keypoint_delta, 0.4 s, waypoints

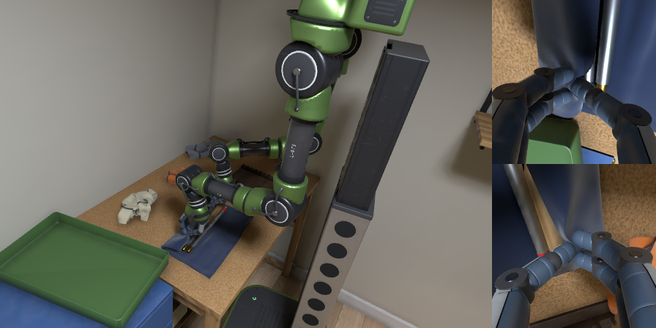R -20 864 1087, -24 96 14, -84 -28 47, 0, tips 0 -7 146, 12 7 147, -12 6 147. L -100 867 894, -24 96 14, 84 28 -47, 0, tips 0 6 146, 12 -9 147, -12 -8 146. Base. Camera 939, 7 52 85, 99 -13 0

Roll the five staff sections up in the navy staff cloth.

R526508485500499500492496505t500526485i500479489m500481490 L527508484494498504495497504t500476486i500520490m500516492 B500500500
